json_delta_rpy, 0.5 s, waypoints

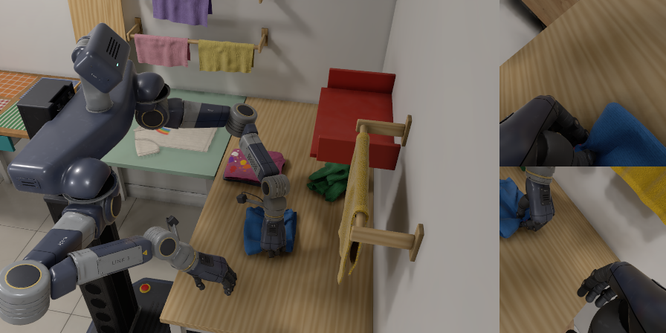R 369 -231 952, 0 0 -100, 94 35 0, 46, tips 15 17 124, 21 77 126, 4 78 125, -13 78 122, -28 80 109. L 480 27 815, -2 31 -95, -7 95 31, 1, tips 15 -34 125, 21 -49 125, 3 -51 126, -13 -47 122, -28 -49 109. Base. Camera 591 -945 1982, -13 75 -64, 99 17 0

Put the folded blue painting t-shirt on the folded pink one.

{"right": {"position": {"x": 0.2, "y": 0.1, "z": -0.1}, "thumb": {"thumb_x": 0.1, "thumb_y": -0.2, "thumb_z": 0.0}, "index": {"index_x": 0.0, "index_y": 0.1, "index_z": 0.0}, "middle": {"middle_x": 0.0, "middle_y": 0.1, "middle_z": 0.0}, "ring": {"ring_x": 0.0, "ring_y": 0.1, "ring_z": 0.0}, "little": {"little_x": 0.1, "little_y": -0.5, "little_z": -0.1}}, "left": {"position": {"x": -0.1, "y": 1.9, "z": 8.8}, "rotation": {"roll": -0.7, "pitch": -0.1, "yaw": 0.0}, "grip": 0.00, "thumb": {"thumb_x": 4.9, "thumb_y": -36.0, "thumb_z": -17.0}, "index": {"index_x": -1.6, "index_y": 20.2, "index_z": -10.1}, "middle": {"middle_x": 1.7, "middle_y": 9.8, "middle_z": -5.2}, "ring": {"ring_x": 0.2, "ring_y": 0.6, "ring_z": 0.0}, "little": {"little_x": 0.0, "little_y": -0.8, "little_z": 0.0}}}
